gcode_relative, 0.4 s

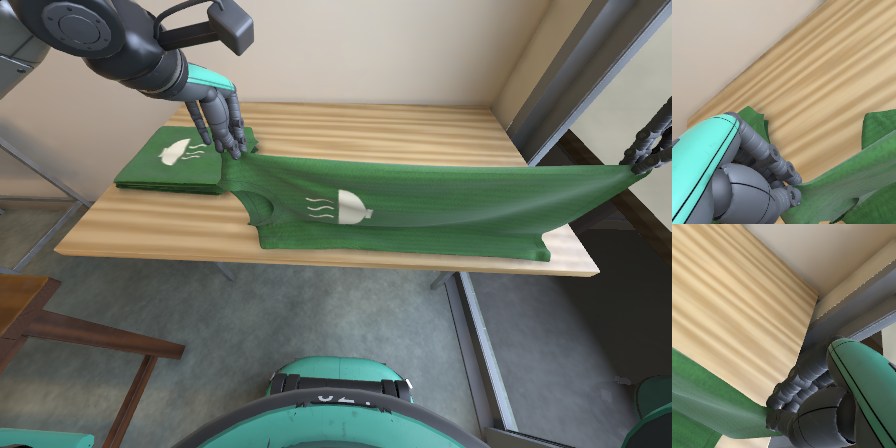R 439 -438 1038, 0 -1 -100, 100 0 0, 0, tips 15 39 125, 22 53 126, 4 53 126, -13 47 122, -28 49 109. L 446 182 1040, -2 0 -100, -100 -2 2, 0, tips 15 -39 125, 21 -52 126, 4 -49 126, -12 -47 121, -28 -49 109. Base. Head 3 46. Camera 144 4 1261, 58 4 -81, 5 -100 -1

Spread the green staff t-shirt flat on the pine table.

T1 G91 G1 X-20.9 Y-0.4 Z14.3
T2 G91 G1 X-21.1 Y-0.3 Z15.2 A0.0 B0.6 C-0.2 S0.0
